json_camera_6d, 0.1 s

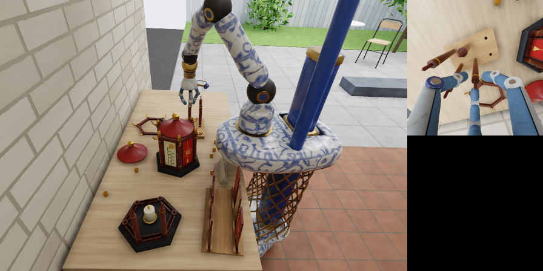R -74 -171 1218, -4 80 60, -77 36 -52, 32, tips 0 -24 146, 20 12 146, -21 12 147. Base. Camera 765, 4 -80 -60
{"arm": {"position": [-0.074, -0.171, 1.218], "rotation": [0.637, 0.484, -0.600, -0.770, 0.363, -0.525], "gripper": 0.032, "thumb": [0.000, -0.024, 0.146], "index": [0.020, 0.012, 0.146], "middle": [-0.021, 0.012, 0.147]}, "base": [0.000, 0.000, 0.000]}

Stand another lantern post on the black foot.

{"arm": {"position": [-0.075, -0.162, 1.225], "rotation": [0.637, 0.486, -0.598, -0.770, 0.362, -0.526], "gripper": 0.032, "thumb": [0.000, -0.024, 0.146], "index": [0.021, 0.012, 0.146], "middle": [-0.021, 0.012, 0.147]}, "base": [0.000, 0.000, 0.000]}
